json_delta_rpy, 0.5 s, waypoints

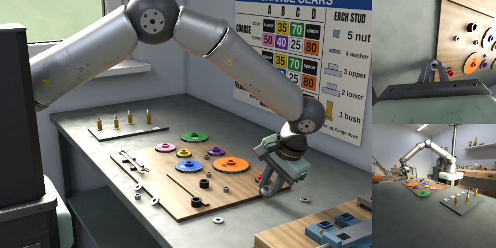R -141 -558 35, 43 3 -90, 89 17 43, 21. Base. Camera -875 54 506, 84 -45 -32, -48 -88 -1

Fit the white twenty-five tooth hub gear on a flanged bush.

{"arm": {"position": {"x": 51.2, "y": 5.9, "z": 65.1}, "rotation": {"roll": -0.3, "pitch": 1.2, "yaw": -0.1}, "grip": 0.00}}
